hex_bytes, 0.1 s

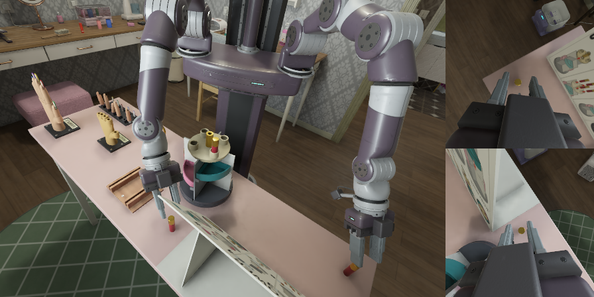R -93 515 328, 26 84 -48, -87 0 -49, 31. L 396 515 224, 11 84 -53, -98 0 -21, 44. Base. Camera 618, 6 66 75, 100 -9 0

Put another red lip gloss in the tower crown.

800800800800800800AC47E87FB828800800800871800800800
